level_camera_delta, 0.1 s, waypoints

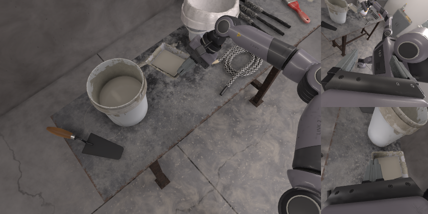R 18 681 465, -65 73 -19, -70 -48 53, 2. L -68 342 -285, 44 54 71, 89 -35 -29, 94. Camera 819, -8 90 43, 100 8 0

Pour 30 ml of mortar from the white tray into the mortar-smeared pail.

R505425495500499501498 L500500500
